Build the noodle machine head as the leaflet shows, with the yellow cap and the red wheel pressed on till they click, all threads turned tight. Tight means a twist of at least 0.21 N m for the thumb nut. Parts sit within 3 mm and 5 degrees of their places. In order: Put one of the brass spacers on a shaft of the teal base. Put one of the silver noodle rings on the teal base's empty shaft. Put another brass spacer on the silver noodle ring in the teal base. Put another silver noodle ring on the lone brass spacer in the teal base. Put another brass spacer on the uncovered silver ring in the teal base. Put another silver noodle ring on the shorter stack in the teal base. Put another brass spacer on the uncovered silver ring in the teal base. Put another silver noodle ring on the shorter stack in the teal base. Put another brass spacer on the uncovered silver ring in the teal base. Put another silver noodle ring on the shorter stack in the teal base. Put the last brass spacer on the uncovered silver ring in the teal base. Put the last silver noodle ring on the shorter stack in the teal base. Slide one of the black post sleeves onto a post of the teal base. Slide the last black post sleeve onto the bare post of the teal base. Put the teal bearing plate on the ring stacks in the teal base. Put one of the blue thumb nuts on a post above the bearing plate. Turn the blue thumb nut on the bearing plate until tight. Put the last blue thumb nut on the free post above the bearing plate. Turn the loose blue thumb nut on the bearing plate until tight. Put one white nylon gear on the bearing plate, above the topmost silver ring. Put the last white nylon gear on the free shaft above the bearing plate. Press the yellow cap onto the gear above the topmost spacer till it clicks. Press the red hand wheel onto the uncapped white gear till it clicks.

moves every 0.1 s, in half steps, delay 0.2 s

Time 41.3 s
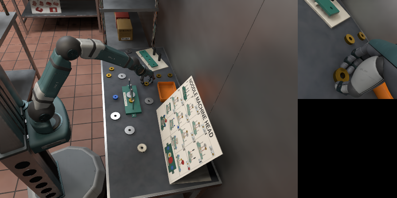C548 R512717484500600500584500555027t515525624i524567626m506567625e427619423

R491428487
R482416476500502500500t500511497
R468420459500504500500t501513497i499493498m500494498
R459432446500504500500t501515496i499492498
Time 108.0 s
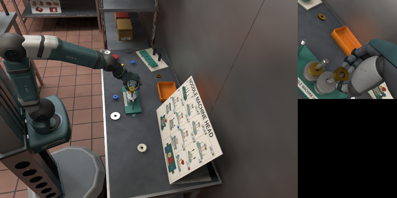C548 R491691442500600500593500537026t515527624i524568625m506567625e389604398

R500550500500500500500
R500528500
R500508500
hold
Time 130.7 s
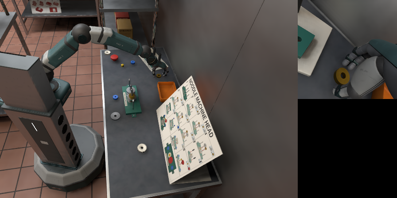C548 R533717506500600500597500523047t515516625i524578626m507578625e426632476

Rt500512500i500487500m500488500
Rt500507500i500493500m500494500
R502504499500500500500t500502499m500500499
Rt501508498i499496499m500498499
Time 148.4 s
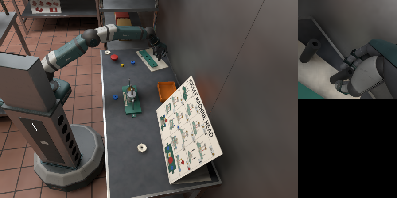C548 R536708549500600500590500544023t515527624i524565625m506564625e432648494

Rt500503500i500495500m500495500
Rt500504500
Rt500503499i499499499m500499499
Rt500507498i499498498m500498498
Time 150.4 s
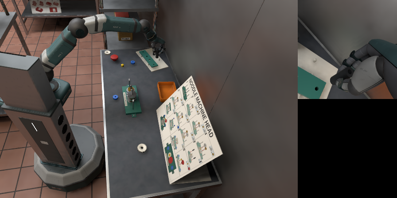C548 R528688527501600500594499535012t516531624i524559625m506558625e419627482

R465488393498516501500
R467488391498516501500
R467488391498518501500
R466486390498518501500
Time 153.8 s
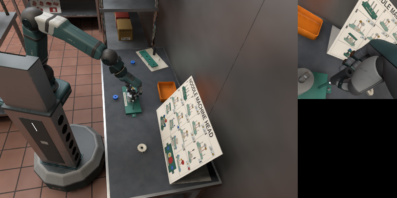C548 R494685427500600500596500472012t516531624i524559625m506558625e384607455

R500508500
R500510500
R500508500t500509498m500497499
hold
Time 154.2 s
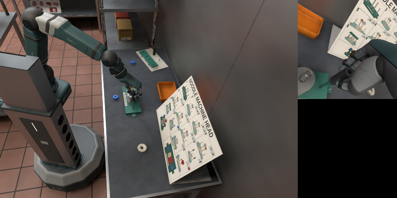C548 R494687427500600500596500472012t516531624i524559625m506558625e385607455

hold
hold
R499514498
R499532498
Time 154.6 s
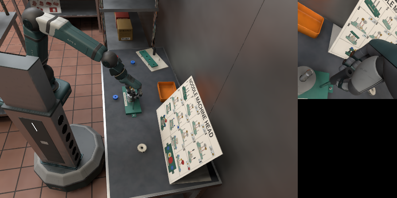C548 R494688427500600500596500472012t515531624i524559625m507558625e385607455

R500554497
R499568498
R500566500
R500554500
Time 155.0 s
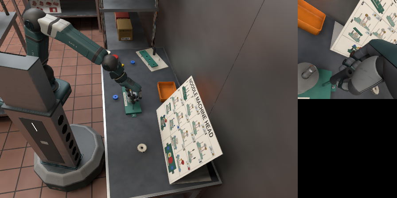C548 R494695427500600500596500472012t515531624i524559625m507558625e388607454

R500532500
hold
hold
R500500500
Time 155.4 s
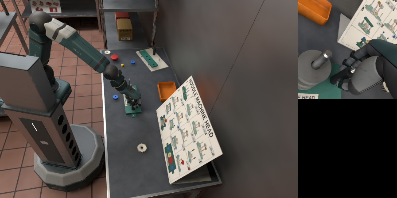C548 R494706427500600500596500471012t515531624i524559625m507558625e392609453

Rt501506498m500497499
Rt500502500i500499500m500499500
Rt500499500i500501500m500501500
Rt500497500i500503500m500503500
Rt500495500i500505500m500505500
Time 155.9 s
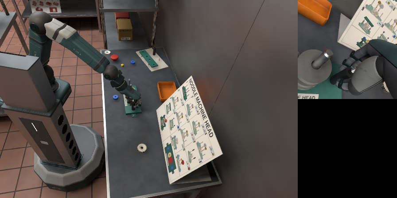C548 R494706427500600500596500471013t515531624i524559626m507558625e392609453

R498500501t500493500i500509500m500510500
Rt500497500i500506500m500507500
hold
R500496500t500501500
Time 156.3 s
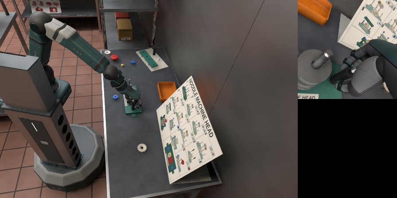C548 R494706427500600500596500471024t515525624i524565626m507564625e392609453

R500472500
R500444500
R500418500
R501406502t500498500i500503500m500503500
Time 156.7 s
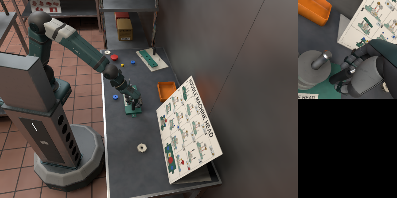C548 R494704427500600500596500472028t515525624i524568626m507568625e391609453

R503420513500498500500
R506444529500494500500
R514472556500488500500
R521492582500482500500
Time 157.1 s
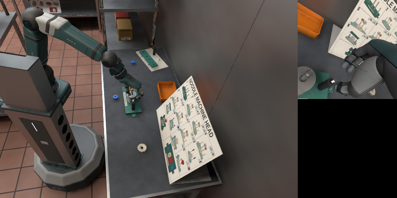C548 R494686428500600500596500472032t515524624i524570626m507570625e384607456

R524502598500478500500
R526506604500478500500
R527506608500478500500
R527506611500478500500
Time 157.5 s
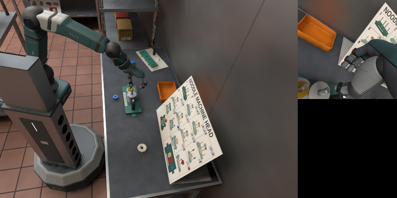C548 R498682443500600500599500485033t515523624i524571626m507571625e385606458

R524506611502478499500
R524506614502478499500
R526508613500480500500
R526508613501480502500
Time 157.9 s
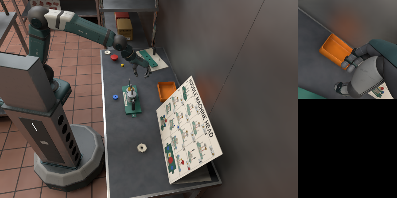C548 R503684466500600499600500502033t515523624i524571626m507571625e389608461

R526506613502480499500
R524506611502480499500
R524506611502482499500
R524508611502482499500
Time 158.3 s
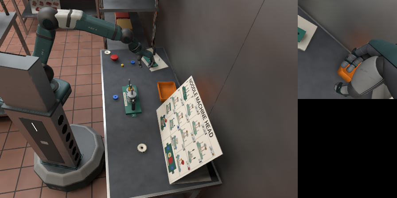C548 R509685489500600499598500517033t515523624i524571626m507571625e397611467

R524506611502484499500
R524506611502484499500
R524506611500484500500
R523508609500484500500
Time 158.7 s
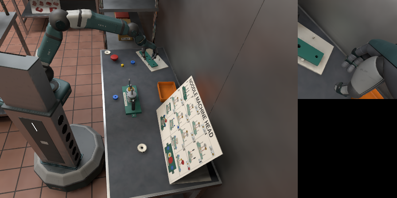C548 R514686513500600500595500531033t515523624i524571626m507571625e406616474

R525508608502486499500
R525506608502486499500
R525506608502488499500
R523508607502488499500
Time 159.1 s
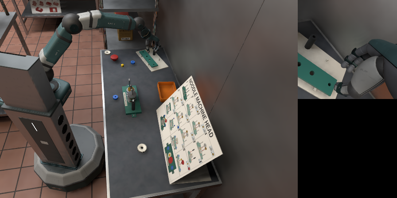C548 R520688536499600499591501542033t515523624i524571626m507571625e415625485

R520514594502490499500
R517522578502492499500
R512534551502494499500
R507542526
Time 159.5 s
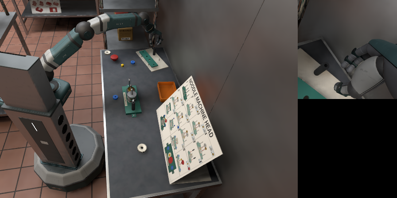C548 R525690558499600499587501550033t515523624i524571626m507571625e425641497

R502526511
hold
hold
hold
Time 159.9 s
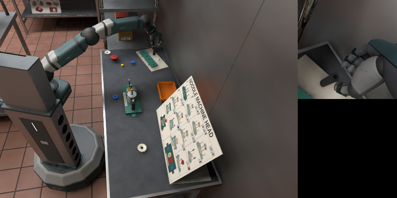C548 R527697566500600500585500552033t515523624i524571626m507571625e429650501

R498514501
R497528503500498500500
R497536503
R497536500
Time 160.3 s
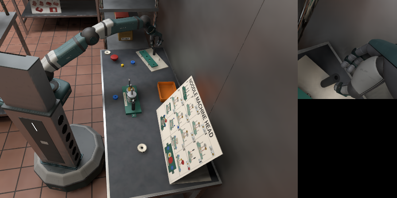C548 R527698566500600500585500552033t515523624i524571626m507571625e429650501

R500536500
R500530500
R500518500
hold
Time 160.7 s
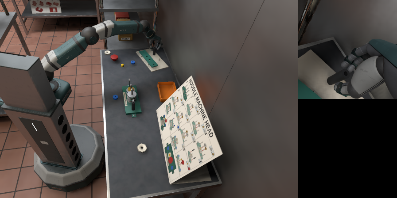C548 R526706566500600500585500553033t515523624i524571626m507571625e429650501

R500500500
Rt500505500i500494500m500495500
hold
Ri500494500m500495500
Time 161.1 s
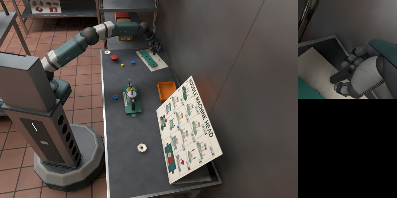C548 R526708566500600500585500553033t515523624i524571626m507571625e429650501

Rt500504500i500494500m500495500
Ri500494500m500495500
Rt500503500i500494500m500495500
Rt500504500i500495500m500494500
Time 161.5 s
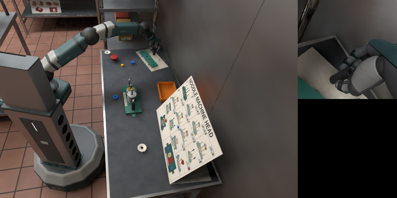C548 R526708566500600500585500553019t515529624i524562626m507564626e429650501

R500500500500500500500t501500500i500498500m500499500
Rt501504499i499497499m500499499
Rt501508498i498495498m499498498
Rt501510497i498494497m499497498
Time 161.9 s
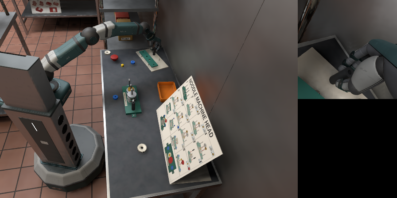C548 R526708566500600500585500553015t515530624i525559626m507559626e429650501

hold
Rt501510498i499493498m500497499
Ri499492498
hold
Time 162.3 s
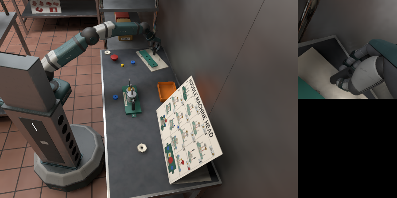C548 R526709566500600500585500553012t515532624i524559625m506558624e429650501

R500496500t501506498i499494498m500498499
R500474500m500498500
R497448500
R493430492
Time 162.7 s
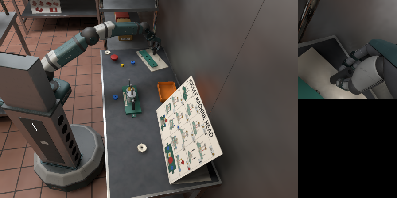C548 R526708566500600500585500553012t514531624i524559626m506558624e429650501

R491426481500502500500
R485440458500504500500
R475460434500506500500
R465474417500508500500
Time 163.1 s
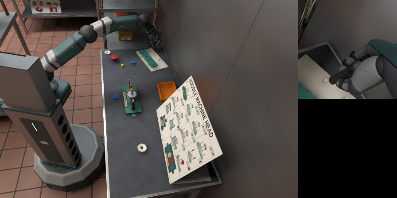C548 R525693563500600500585500552012t514531624i524559626m506558625e427646500

R460482411500510500500t502509498i499494498m500498499
R460486405498510501500t502510498
R460486405498512501500i499493498m500497498
R462486404500512503500
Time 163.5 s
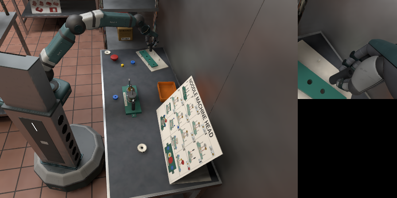C548 R517688545501600501589499546012t514531624i524559626m506558625e416627489

R460486402498512501500t502510497
R462486401498512501500
R463484402498514501500
R463486402500516503500
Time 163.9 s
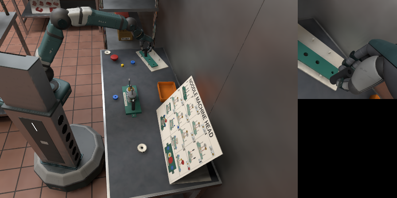C548 R508685524501600500593499538011t515532624i525559626m506557624e404616478

R463486399498516501500
R463484399498516501500
R463484399498516501500
R463486399498518501500
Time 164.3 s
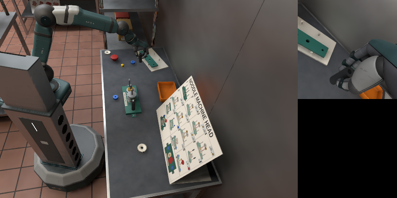C548 R500682503501600501596499527011t515532624i525559626m506558624e391609469

R463486399498518501500
R463486402498520501500
R466488408498520501500
R473496426498516501500
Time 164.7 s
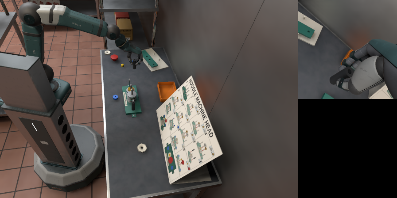C548 R491679483501600500599499513011t515532624i525559626m506558624e379605464

R484508448498510501500
R494528468t502508498m500499500
R498538486498502501500t502506499i498494498
R500526494
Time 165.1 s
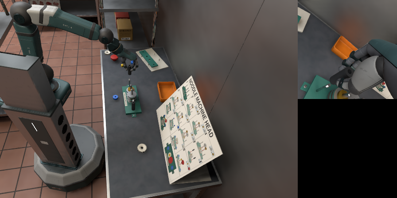C548 R486679469501600500600499503011t515532624i525559626m506558624e371604462

hold
Rt502507498
R500500500
hold
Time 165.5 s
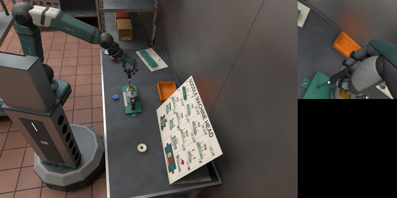C548 R486684468500600500600500503012t515531624i524559626m506558625e373604462

hold
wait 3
R500502500
R501506502
R501508502
